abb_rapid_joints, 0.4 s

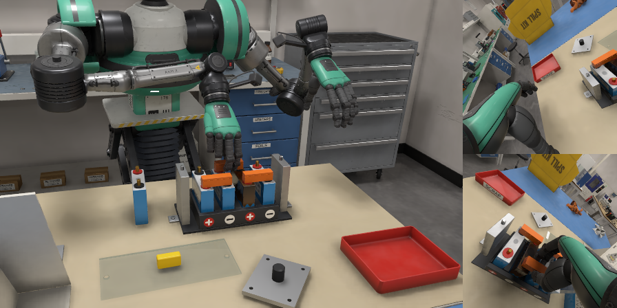R joints 86 15 -90 113 44 -101 102, 414 63 111, 0 0 -100, 99 -14 0, 12, tips 15 33 124, 25 60 125, 6 60 125, -10 40 62, -21 40 56. L joints 15 42 16 137 47 -106 22, 408 311 195, 0 0 -100, -100 0 0, 96, tips 15 21 118, 21 -115 119, 4 -116 120, -13 -116 116, -28 -112 96. Torso joints 254. Base. Camera 1211 -288 510, -84 37 -40, 40 92 2
T_ROB_R: MoveAbsJ [86.2,14.8,-89.7,113.5,43.9,-101.1,102.5], vmax, fine, tool0;
T_ROB_R: g_MoveTo 12.0;
T_ROB_R: Set_thumb [15.4,33.2,123.7];
T_ROB_R: Set_index [24.7,60.0,125.3];
T_ROB_R: Set_middle [5.9,60.3,125.0];
T_ROB_R: Set_ring [-9.9,40.5,62.5];
T_ROB_R: Set_little [-20.9,39.7,56.5];
T_ROB_L: MoveAbsJ [15.1,42.3,16.1,137.2,46.8,-106.1,21.6], vmax, fine, tool0;
T_ROB_L: g_MoveTo 96.0;
T_ROB_L: Set_thumb [15.4,21.2,118.2];
T_ROB_L: Set_index [21.1,-114.7,119.1];
T_ROB_L: Set_middle [4.0,-115.7,120.1];
T_ROB_L: Set_ring [-12.6,-115.9,116.5];
T_ROB_L: Set_little [-28.1,-112.5,95.8];
Set_torso [254.2];
Set_base [0.0,0.0,0.0];

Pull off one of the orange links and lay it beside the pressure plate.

T_ROB_R: MoveAbsJ [87.4,14.8,-87.5,114.0,45.9,-102.8,101.5], vmax, fine, tool0;
T_ROB_R: g_MoveTo 0.0;
T_ROB_R: Set_thumb [18.3,62.4,110.5];
T_ROB_R: Set_index [21.2,43.4,118.6];
T_ROB_R: Set_middle [5.1,44.3,117.0];
T_ROB_R: Set_ring [-9.9,41.0,58.3];
T_ROB_R: Set_little [-20.8,39.9,53.5];
T_ROB_L: MoveAbsJ [15.1,42.3,16.1,137.1,46.8,-106.1,21.6], vmax, fine, tool0;
T_ROB_L: Set_thumb [15.3,21.6,118.0];
T_ROB_L: Set_index [21.1,-114.9,119.0];
T_ROB_L: Set_middle [4.0,-115.9,120.1];
T_ROB_L: Set_ring [-12.7,-116.6,116.0];
T_ROB_L: Set_little [-28.2,-113.0,95.8];
